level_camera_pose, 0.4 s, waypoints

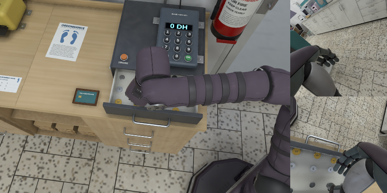R 19 670 322, 17 78 61, -48 60 -64, 30, tips 15 18 140, 21 62 140, 4 63 141, -12 64 136, -28 67 121. L 90 632 -414, 0 100 0, 79 0 61, 114, tips 15 24 137, 21 -109 141, 4 -109 141, -13 -110 136, -28 -111 118. Camera 820, 1 92 40, 100 -1 0
R505667331517578561452560436030t500500500i500500500m500500500r500500500l500500500 L522658147500600500579500561114t500500500i500500500m500500500r500500500l500500500

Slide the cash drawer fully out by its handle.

R508673304511561579487580441028t499502501i500501500
